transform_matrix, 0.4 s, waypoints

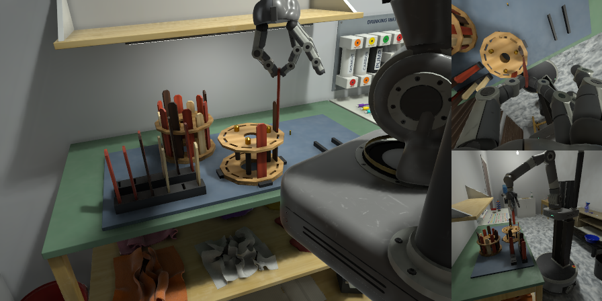R 495 -139 319, -5 -5 -100, -72 -69 7, 0, tips 0 -14 175, 30 94 176, 0 10 177, -30 101 174. Base. Camera -137 426 521, 76 -46 -46, -55 -84 -6
matrix: 0.693 -0.719 -0.052 0.495 -0.721 -0.692 -0.049 -0.139 0.000 0.071 -0.997 0.319; gripper: 0.000; thumb: 0.000 -0.014 0.175; index: 0.030 0.094 0.176; middle: 0.000 0.010 0.177; ring: -0.030 0.101 0.174
base: 0.000 0.000 0.000

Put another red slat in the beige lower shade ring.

matrix: 0.693 -0.719 -0.050 0.495 -0.721 -0.691 -0.055 -0.139 0.005 0.075 -0.997 0.310; thumb: 0.000 -0.002 0.170; middle: 0.000 -0.009 0.168; ring: -0.030 0.100 0.175
